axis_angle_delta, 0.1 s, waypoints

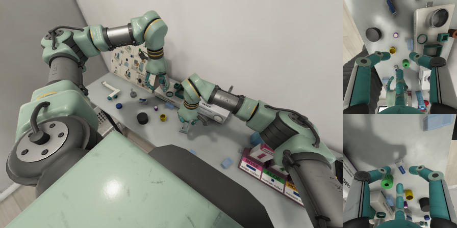R 390 168 76, -1 1 -100, -73 68 1, 47, tips 0 -32 147, 27 16 146, -28 16 146. L 425 357 200, 1 0 -100, 92 40 1, 48, tips 0 32 147, 28 -16 146, -27 -16 147. Base. Camera 86 45 601, 48 34 -81, 58 -82 0

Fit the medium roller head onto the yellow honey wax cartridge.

right position: 0.0 0.7 -0.7; rotation: -0.55 -0.23 0.80 0.5; gripper: 4.8; thumb: 0.0 -0.1 -0.1; index: 0.0 0.0 0.0; middle: 0.0 0.0 0.0
left position: -0.2 1.2 -1.2; rotation: -0.21 -0.36 -0.91 0.3; gripper: 4.8; thumb: 0.0 0.0 0.0; index: 0.0 0.0 0.0; middle: 0.0 0.0 0.0
base: 0.0 0.0 0.0
